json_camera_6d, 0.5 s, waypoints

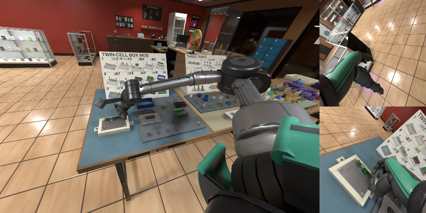R -188 49 526, -13 78 61, -60 -55 58, 4, tips 17 34 106, 20 60 108, 6 44 72, -10 41 65, -22 40 58. L -550 45 29, -9 81 59, 95 25 -20, 96, tips 15 12 123, 21 -106 124, 4 -106 125, -13 -107 122, -28 -104 102. Base. Head -40 30. Camera 400, 9 -81 -58
{"right": {"position": [-0.188, 0.049, 0.526], "rotation": [-0.787, 0.296, -0.541, -0.604, -0.552, 0.575], "gripper": 0.004, "thumb": [0.017, 0.034, 0.106], "index": [0.020, 0.060, 0.108], "middle": [0.006, 0.044, 0.072], "ring": [-0.010, 0.041, 0.065], "little": [-0.022, 0.040, 0.058]}, "left": {"position": [-0.550, 0.045, 0.029], "rotation": [0.306, -0.538, 0.786, 0.948, 0.250, -0.198], "gripper": 0.096, "thumb": [0.015, 0.012, 0.123], "index": [0.021, -0.106, 0.124], "middle": [0.004, -0.106, 0.125], "ring": [-0.013, -0.107, 0.122], "little": [-0.028, -0.104, 0.102]}, "base": [0.000, 0.000, 0.000], "head": [-0.704, 0.522]}

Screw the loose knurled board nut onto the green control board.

{"right": {"position": [-0.187, 0.049, 0.526], "rotation": [-0.787, 0.296, -0.541, -0.603, -0.552, 0.575], "gripper": 0.000, "thumb": [0.011, 0.042, 0.105], "index": [0.024, 0.051, 0.107], "middle": [0.006, 0.044, 0.071], "ring": [-0.010, 0.041, 0.064], "little": [-0.022, 0.040, 0.059]}, "left": {"position": [-0.550, 0.045, 0.029], "rotation": [0.306, -0.537, 0.786, 0.948, 0.251, -0.198], "gripper": 0.096, "thumb": [0.015, 0.012, 0.123], "index": [0.021, -0.106, 0.124], "middle": [0.004, -0.106, 0.125], "ring": [-0.013, -0.107, 0.122], "little": [-0.028, -0.104, 0.102]}, "base": [0.000, 0.000, 0.000], "head": [-0.703, 0.523]}
